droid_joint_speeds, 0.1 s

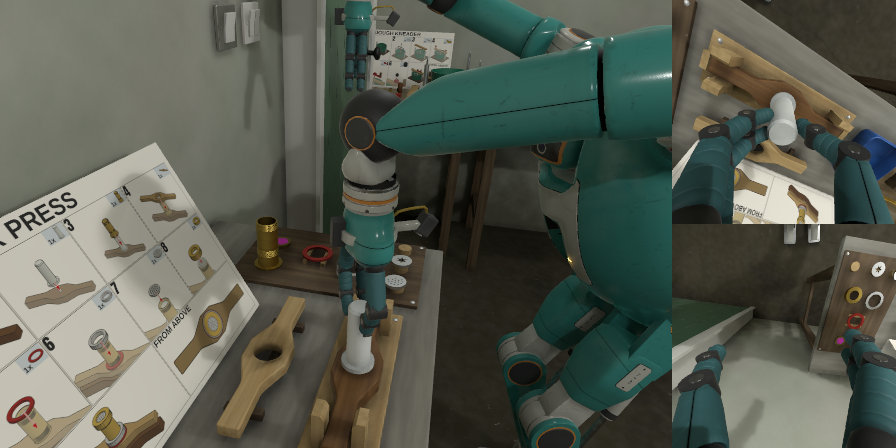R joints 124 62 -77 85 -70 102 143, 524 -174 295, 0 0 -100, 0 100 0, 126, tips 0 -75 146, 12 74 147, -12 74 147. L joints 116 87 -106 96 -74 73 134, 500 389 111, 1 0 -100, -28 96 0, 23, tips 0 20 145, 12 -19 146, -12 -20 146. Torso joints 432. Camera 518 863 473, 3 -89 -45, -100 -5 2

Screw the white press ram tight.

[0.00, 0.00, 0.00, 0.01, 0.00, 0.00, 0.01, 0.00, 0.000, 0.000, 0.000, 0.000, 0.000, 0.000, 0.000, 0.000, 0.000, -0.18, 0.06, 0.23, 0.02, -0.05, 0.02, -2.08, 0.94, 0.000, -0.010, 0.002, 0.000, 0.000, 0.000, 0.000, 0.000, 0.000, 0.001]
